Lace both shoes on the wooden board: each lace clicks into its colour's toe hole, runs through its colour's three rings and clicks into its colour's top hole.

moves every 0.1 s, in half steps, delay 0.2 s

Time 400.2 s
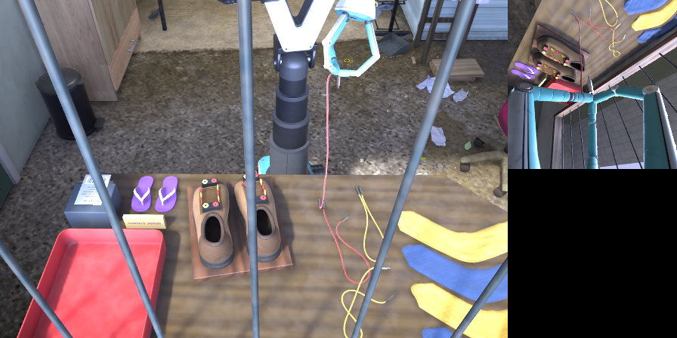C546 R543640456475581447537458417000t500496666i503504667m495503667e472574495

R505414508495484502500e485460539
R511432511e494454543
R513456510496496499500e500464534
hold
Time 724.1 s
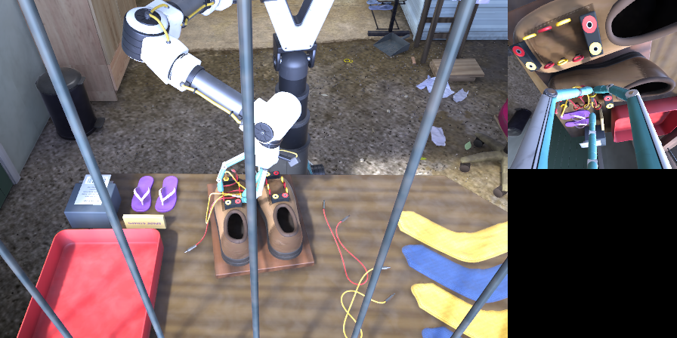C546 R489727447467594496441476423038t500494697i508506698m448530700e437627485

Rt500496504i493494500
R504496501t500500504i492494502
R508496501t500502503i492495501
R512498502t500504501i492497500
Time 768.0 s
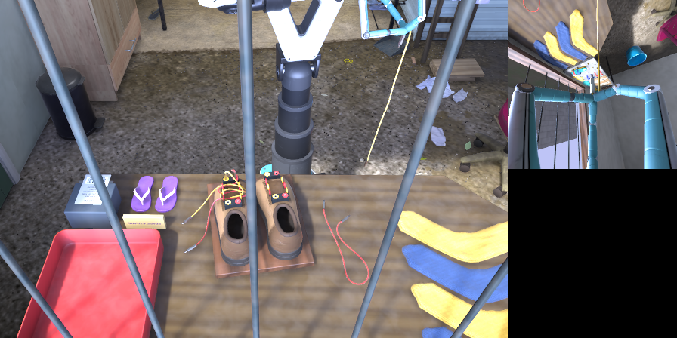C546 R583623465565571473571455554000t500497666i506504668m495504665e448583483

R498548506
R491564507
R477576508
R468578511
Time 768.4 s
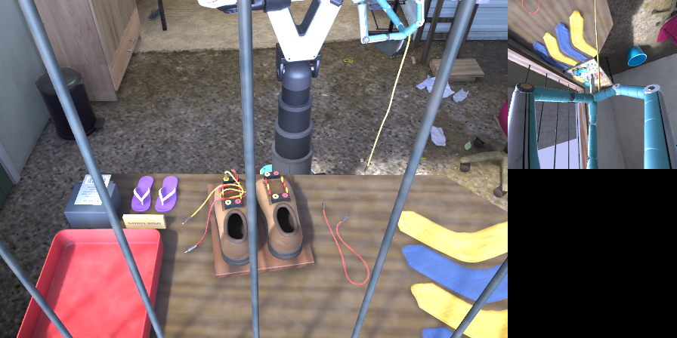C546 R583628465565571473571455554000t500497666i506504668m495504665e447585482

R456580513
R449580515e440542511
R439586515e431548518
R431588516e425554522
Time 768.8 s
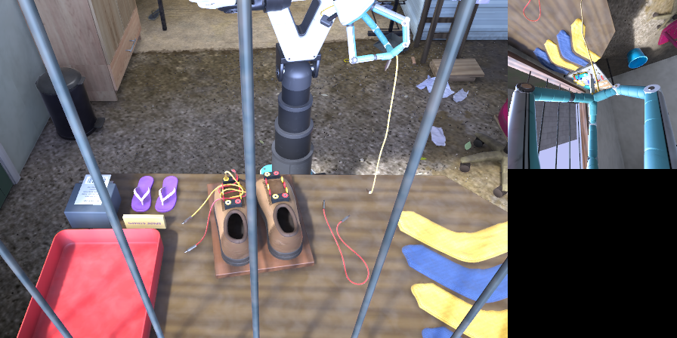C546 R577641466566571473571455554000t500497666i506504668m495504665e440591482

R426592519502500501500e418562528
R422596519
R421602521
R424608520
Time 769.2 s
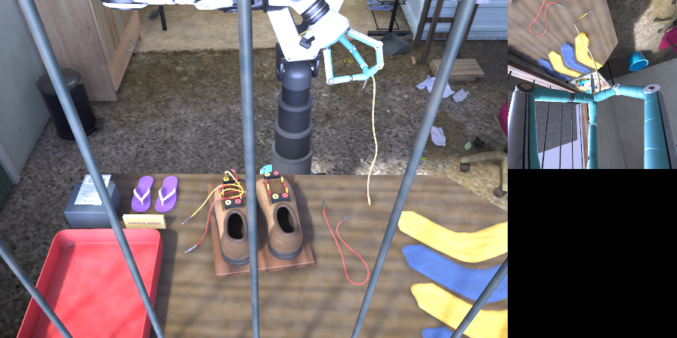C546 R565656468566570473571454554000t500497666i506504668m495504665e427600486

R428614519e424576546
R431618518e434576549
R430618514e428578558
R425616512e425578572
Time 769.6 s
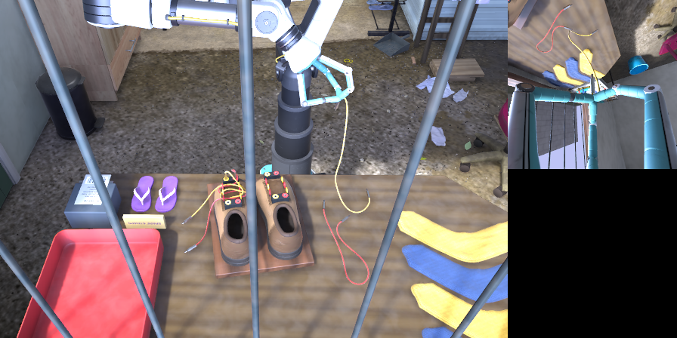C546 R551675471566570473571454554000t500497666i506504668m495504665e415613493

R417610504e426574587
R409606501
R406600498
R407596496
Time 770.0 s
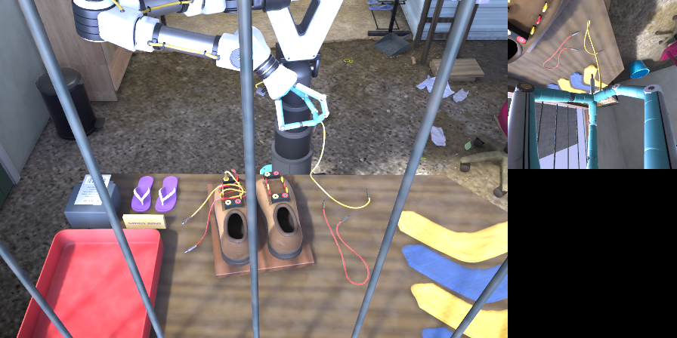C546 R538694472566570474571454554000t500497666i506504668m495504665e404626505

R414588495
R423578494
R433564496
R441554497
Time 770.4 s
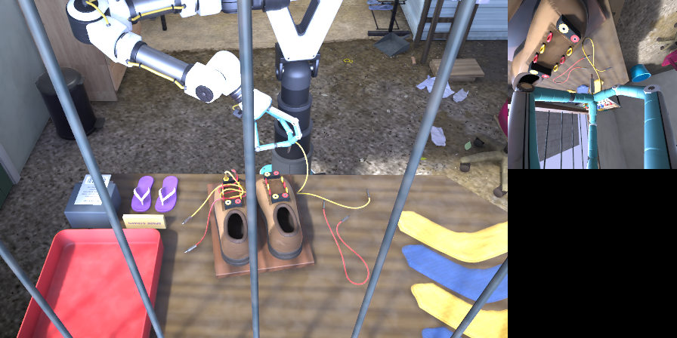C546 R522711470566571474571454554000t500497666i506504668m495504665e395634521

R454540497
R466530500
R481518499
hold
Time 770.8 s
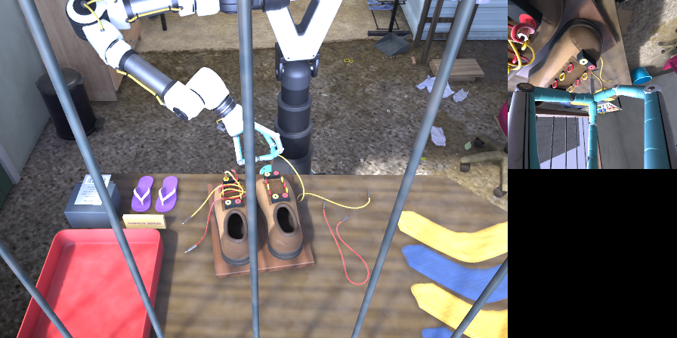C546 R512720469566571474571454554000t500497666i506504668m495504665e392637529

hold
hold
hold
hold
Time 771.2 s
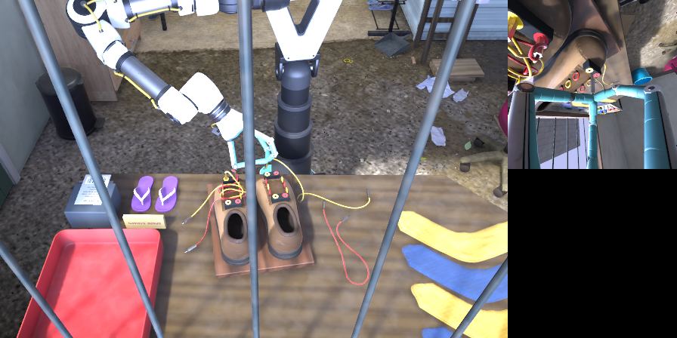C546 R510721469566571474571454554000t500497666i506504668m495504665e392637530

hold
R507496503
hold
hold
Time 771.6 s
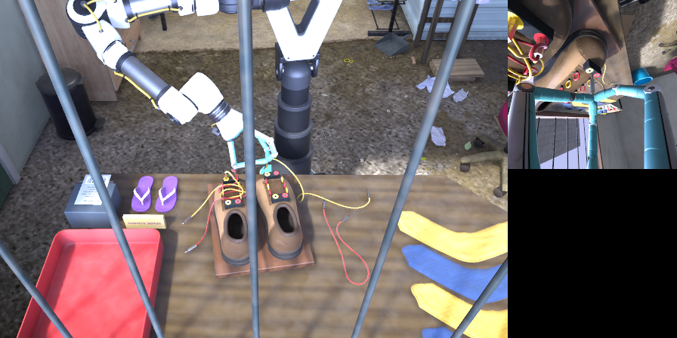C546 R510721469565571474571454553000t500497666i506504668m495504665e392637530

hold
hold
hold
R506504500
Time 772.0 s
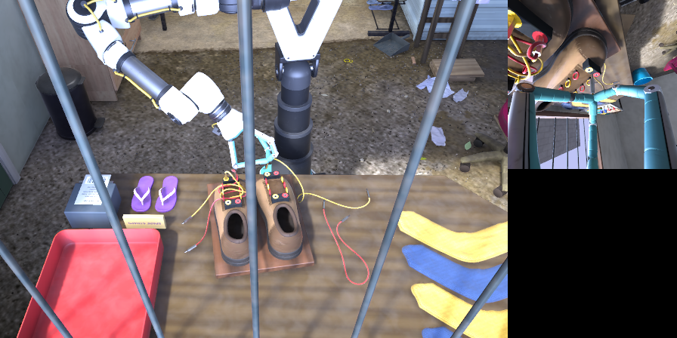C546 R511721469565571474571454553000t500497666i506504668m495504665e392637529

R508510497
R509514493
R508516495
R507516498
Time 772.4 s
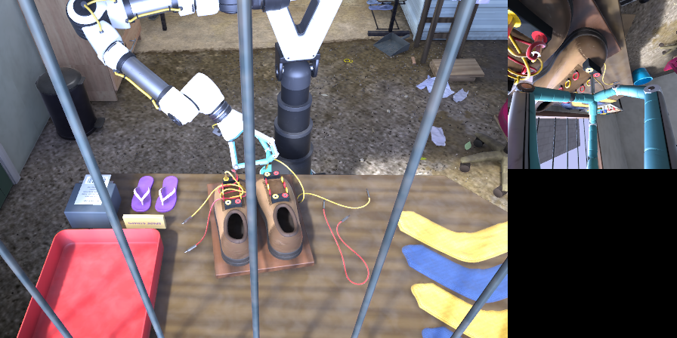C546 R511722468566571474571454553000t500497666i506504668m495504665e393637527

R503514503
R502512507
R501510509
R501508509
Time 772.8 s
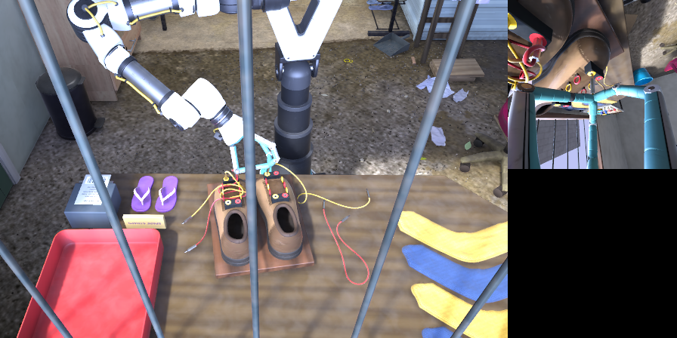C546 R512725467566571474571454554000t500497666i506505668m495504665e393638526

hold
hold
hold
hold
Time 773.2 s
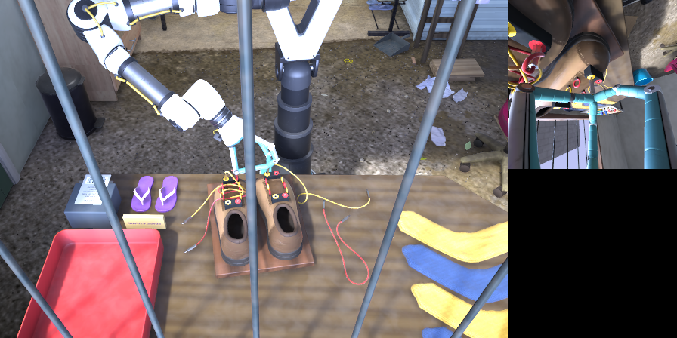C546 R511726468566571474571454554000t500498665i506505668m495504665e393638526

R502504505
R502508507
R502514507
R502516505e500512506
R505518504
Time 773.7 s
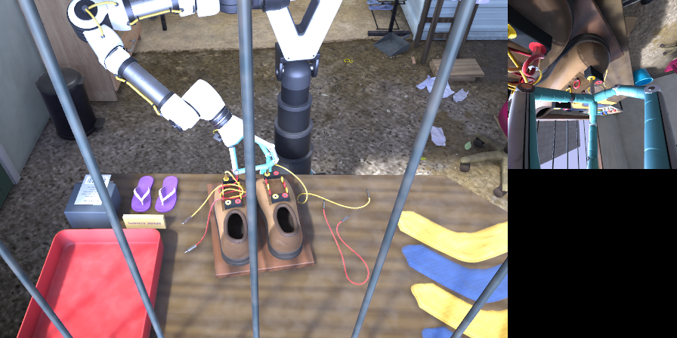C546 R511727469565571474571454554000t500498665i505505668m495504665e393638526

R505516504t500517488
hold
R503514503
hold
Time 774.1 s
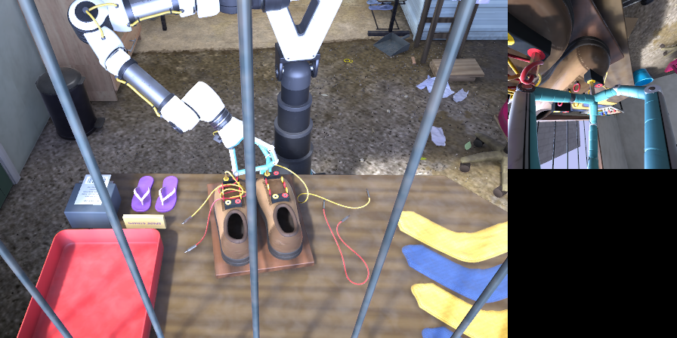C546 R511728469565571473571454554000t500499664i505506668m496505664e393639526

hold
hold
hold
hold
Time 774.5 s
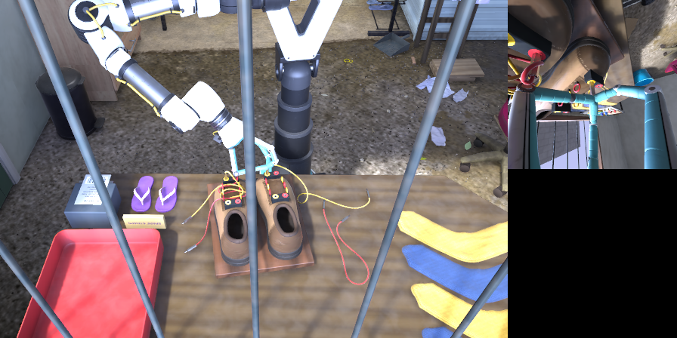C546 R511728469565571473571455553000t500499664i505506667m496505664e393639526

R505508504
R505502504
R506496502
R506490502
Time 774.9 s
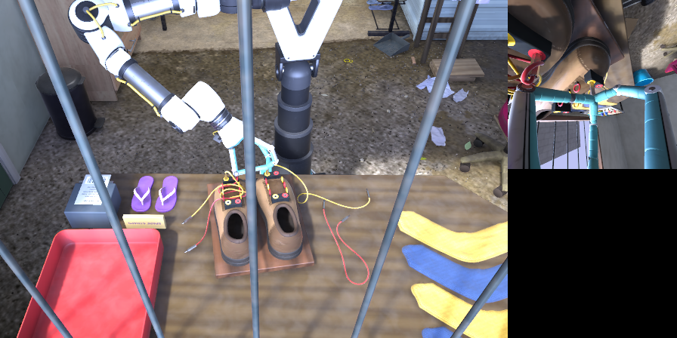C546 R511728469565571474571455553000t500499664i505506667m496505664e393639526

hold
hold
R505494504498500499500
hold
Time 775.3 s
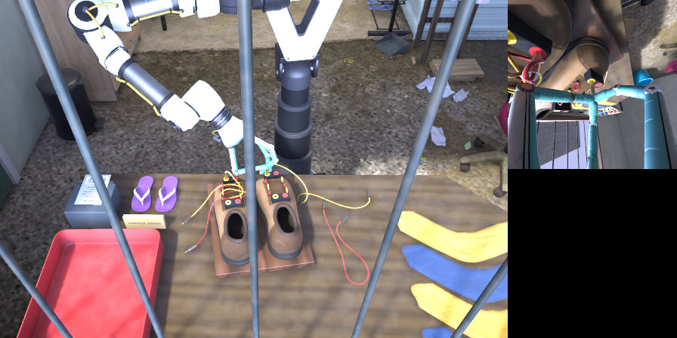C546 R511728469565571474571454553000t500498665i505505668m496504665e393639527

R505496504
hold
Rt500515489i478486482m518488487
Rt500504496i489492491m508494495
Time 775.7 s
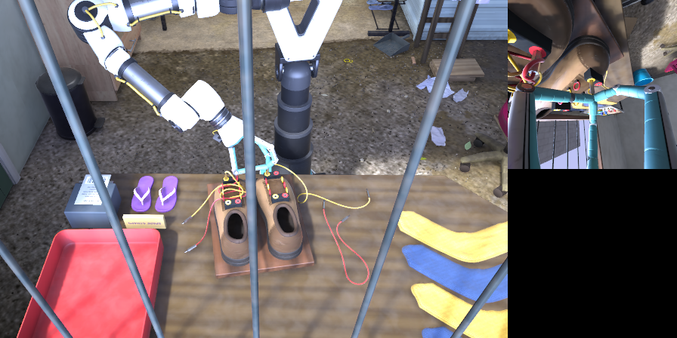C546 R511727469566571473571454554000t500498665i506505668m496504665e393639527

Rt500491501i503500498m495501501
Rt500487502i508504499m491505502
Rt500487503i509505499m490506503
Rt500494502
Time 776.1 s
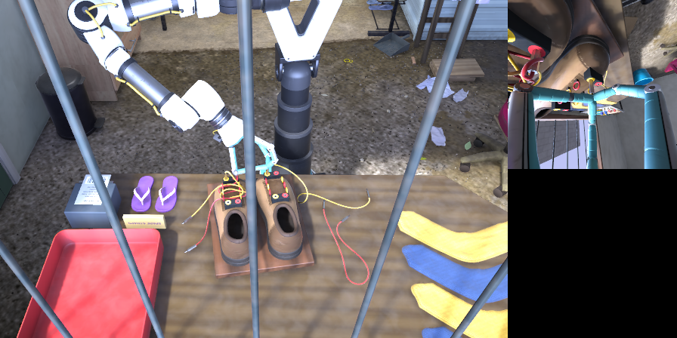C546 R511727469566571473571454554003t500492665i507504667m493503665e393639527

Ri502501501m498501501
Rt500501500i499500500m501500500
hold
hold
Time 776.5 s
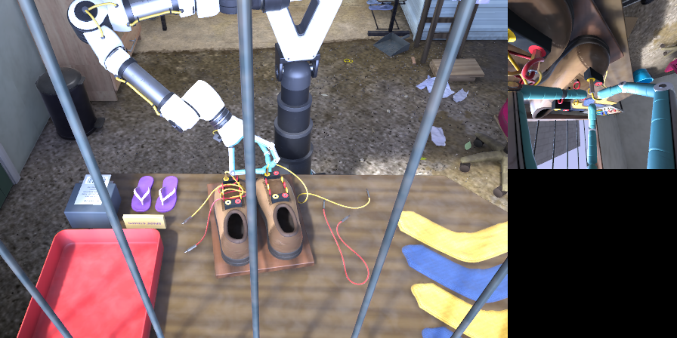C546 R511727469566571473571454554021t500483668i515508668m485508668e393639527

hold
hold
R500494504
R495484507
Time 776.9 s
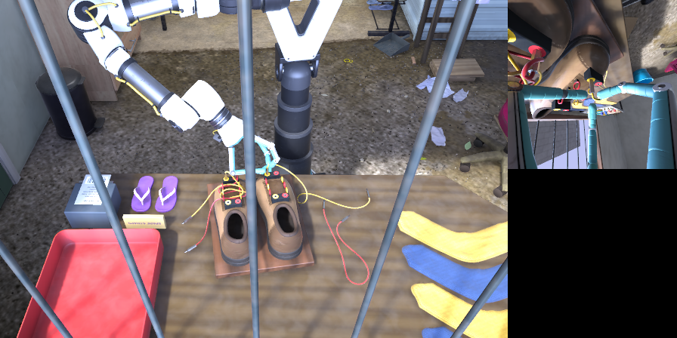C546 R511727469566571473571454554019t500484668i514508667m486508667e393639527

R490474509
R484464513
R477448515
R472432517
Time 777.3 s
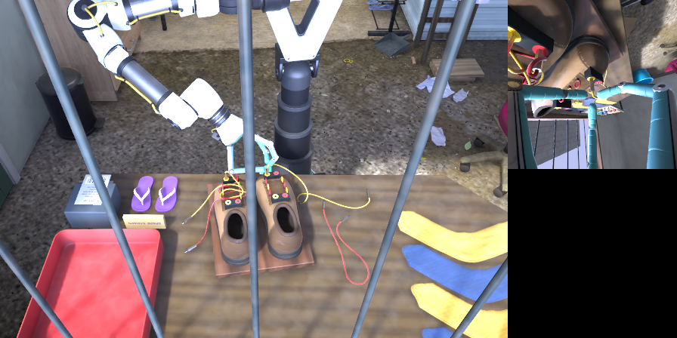C546 R509725469565571473571455554019t500484668i514508667m486508667e392638532

R467416517
R467406519
R469412518
R480430514
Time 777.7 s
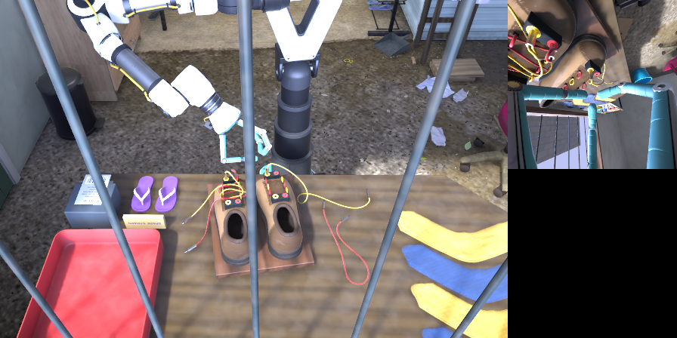C546 R504714471565571473571455554019t500484668i514508667m486508667e389637545

R487456510
R496476505
hold
hold
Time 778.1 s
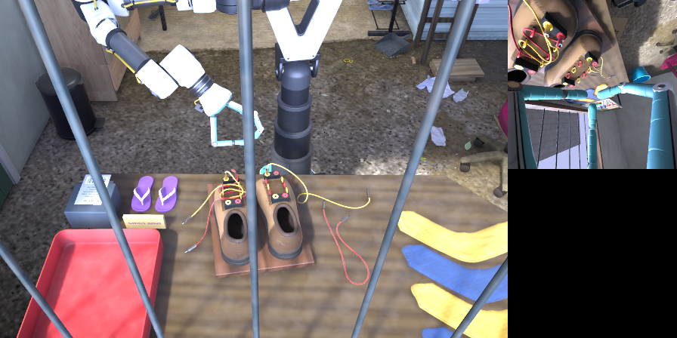C546 R500703473565571473571455554019t500484668i514508667m486508667e388636552

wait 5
R502498501
hold
hold
hold
R503498503 B499500500
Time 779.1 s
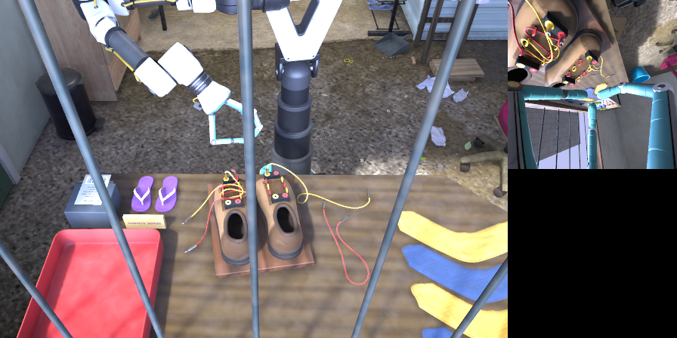C546 R499702473565571473571454554019t500484668i514508667m486508667e388636553

B490500500
B477500500
B466500500
B467500500
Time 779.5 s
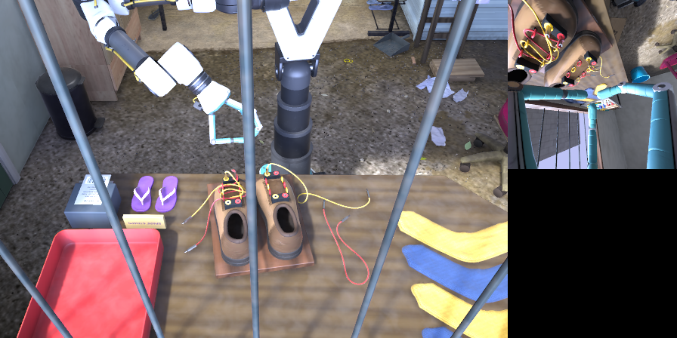C546 R499703477565571474571454554019t500484668i514508667m486508667e388636557

B478500500
hold
hold
hold
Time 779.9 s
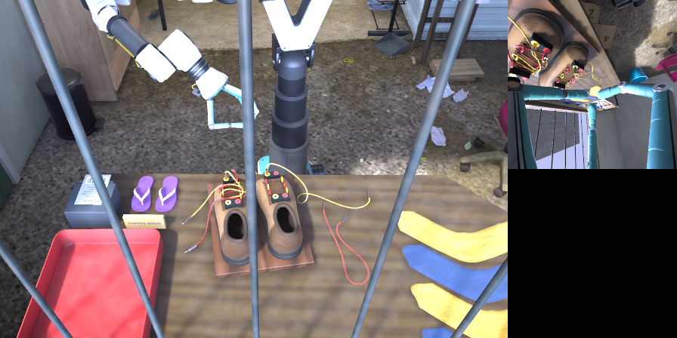C546 R497702488565571473571455554019t500484668i514508667m486508667e387636567

hold
hold
hold
hold
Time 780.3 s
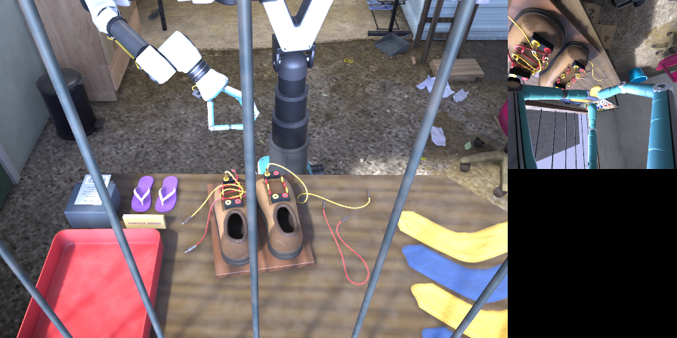C546 R497702487565571473571455554019t500484668i514508667m486508667e387636567

R513496499491488507500
R527494497479474515500
R543492493466458526500
R556490489458444531500
